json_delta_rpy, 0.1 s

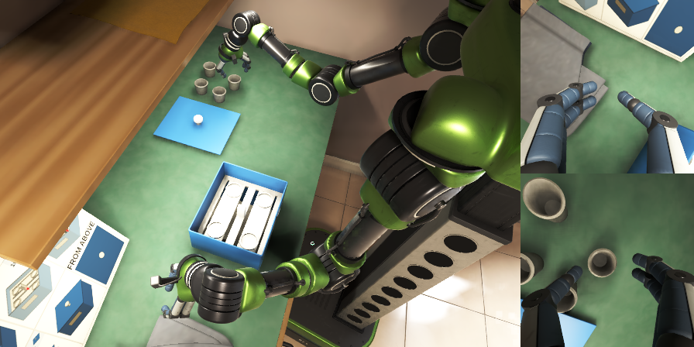R 716 -332 87, 3 -33 -94, -64 -73 24, 71, tips 0 -45 146, 12 44 147, -12 43 147. L 399 497 142, 36 31 -88, 64 -77 -1, 30, tips 0 24 145, 12 -23 147, -12 -23 146. Base. Camera 183 618 934, 21 -54 -81, -88 -47 9

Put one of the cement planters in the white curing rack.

{"right": {"grip": 0.57}, "left": {"position": {"x": -0.4, "y": -0.2, "z": 0.2}}}
